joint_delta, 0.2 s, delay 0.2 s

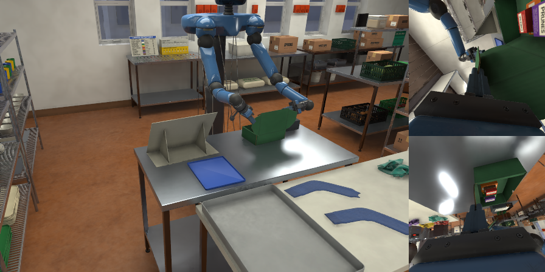R joints 10 34 67 43 -106 -88, 620 -167 192, -2 67 -75, -100 2 4, 2. L joints 13 36 37 86 -104 -52, 598 114 216, -2 -100 0, 57 -2 -82, 2. Torso joints 828. Base. Camera 2038 -1325 927, -79 45 -42, 49 87 2

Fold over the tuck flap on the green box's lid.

R500500501499500500498 L499530433489507312498 B500500500
